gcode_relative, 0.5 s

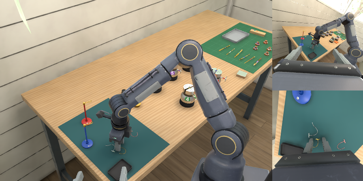R 474 -207 18, 2 0 -100, -9 -100 -1, 31. L 432 102 284, 12 -95 -28, -95 -19 23, 110. Camera 274 451 880, 16 -76 -63, -98 -22 2

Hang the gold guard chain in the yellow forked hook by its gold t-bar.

T1 G91 G1 X1.0 Y0.1 Z-6.0 A-0.2 B1.2 C0.1 S27.2
T2 G91 G1 X-0.2 Y0.3 Z-0.5
